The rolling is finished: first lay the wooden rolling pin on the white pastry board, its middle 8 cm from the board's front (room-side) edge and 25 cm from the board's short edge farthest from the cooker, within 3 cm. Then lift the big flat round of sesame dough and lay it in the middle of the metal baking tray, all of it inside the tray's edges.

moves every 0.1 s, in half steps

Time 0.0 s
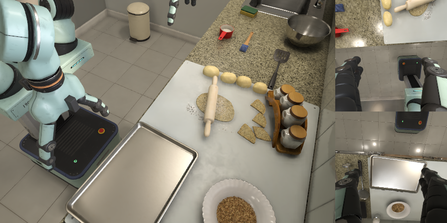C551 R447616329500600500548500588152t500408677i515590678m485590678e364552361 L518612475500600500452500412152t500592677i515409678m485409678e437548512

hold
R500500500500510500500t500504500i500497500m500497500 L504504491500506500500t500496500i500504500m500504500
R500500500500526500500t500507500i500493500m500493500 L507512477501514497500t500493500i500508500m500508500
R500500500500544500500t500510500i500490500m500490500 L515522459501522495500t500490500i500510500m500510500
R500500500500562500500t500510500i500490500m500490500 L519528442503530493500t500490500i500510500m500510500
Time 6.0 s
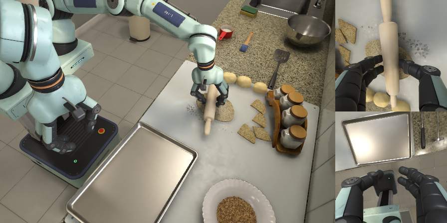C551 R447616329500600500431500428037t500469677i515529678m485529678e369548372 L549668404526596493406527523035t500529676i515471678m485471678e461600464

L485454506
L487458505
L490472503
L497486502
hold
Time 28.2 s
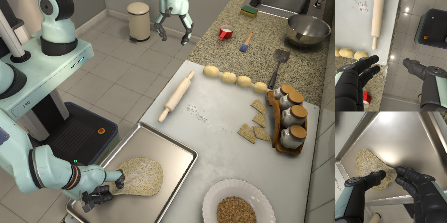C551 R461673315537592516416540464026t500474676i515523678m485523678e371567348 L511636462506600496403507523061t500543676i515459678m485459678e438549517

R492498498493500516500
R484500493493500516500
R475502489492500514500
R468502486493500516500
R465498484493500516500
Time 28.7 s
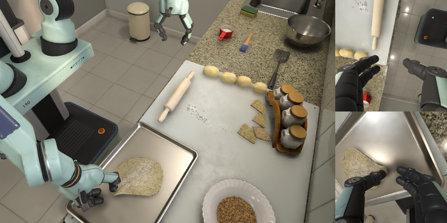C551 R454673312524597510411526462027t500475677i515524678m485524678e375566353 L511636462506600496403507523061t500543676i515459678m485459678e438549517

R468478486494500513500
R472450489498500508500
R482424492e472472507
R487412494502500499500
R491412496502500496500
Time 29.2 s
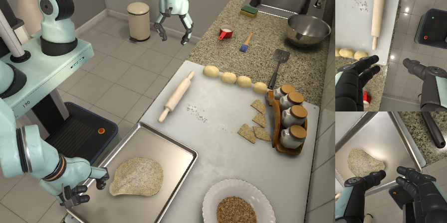C551 R449657309521597509410522462027t500475676i515524678m485524678e370560355 L511636462506600496403507523061t500543676i515459678m485459678e438548517

R493420497
R495442499501498497500
R497462499
R498482501
R500494500
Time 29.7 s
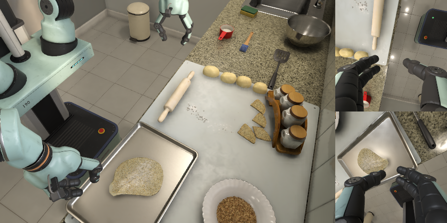C551 R448645309522597510411524461027t500475676i515524678m485524678e366556357 L511636462506600496403507523061t500543676i515459678m485459678e438549517

hold
hold
hold
hold
hold
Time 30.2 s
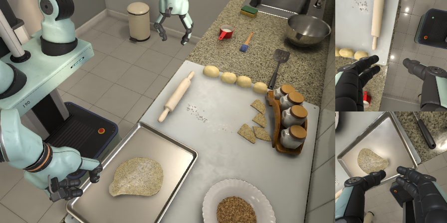C551 R448645309522597510411524461027t500475676i515524678m485524678e366556357 L511636462506600496403507523061t500543676i515459678m485459678e438549517

hold
hold
hold
hold
hold
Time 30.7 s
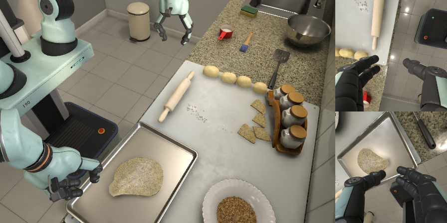C551 R448645309522597510411524461027t500475676i515524678m485524678e366556357 L511636462506600496403507523061t500543676i515459678m485459678e438549517

done
